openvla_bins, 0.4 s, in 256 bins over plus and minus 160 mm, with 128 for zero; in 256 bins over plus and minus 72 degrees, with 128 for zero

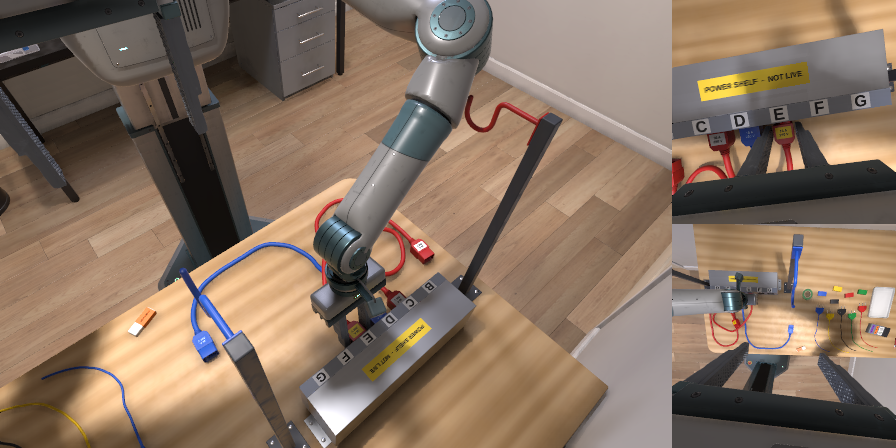R -203 -79 398, -1 61 80, -84 43 -34, 128. L 36 211 795, 10 70 71, -78 50 -38, 41. Camera 1595, 0 -61 -79

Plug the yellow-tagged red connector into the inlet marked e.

127 126 129 128 128 128 255 118 118 135 128 128 128 82
